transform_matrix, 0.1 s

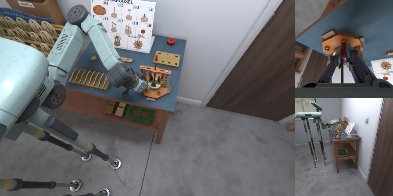R 434 -365 915, 47 -27 -84, 50 87 0, 11. Base. Camera 10 -477 1541, 50 12 -86, 24 -97 0
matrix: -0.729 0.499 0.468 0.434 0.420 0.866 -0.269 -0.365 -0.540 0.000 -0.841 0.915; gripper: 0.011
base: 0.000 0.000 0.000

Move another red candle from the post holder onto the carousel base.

matrix: -0.732 0.501 0.462 0.434 0.424 0.866 -0.265 -0.365 -0.533 0.002 -0.846 0.906; gripper: 0.007
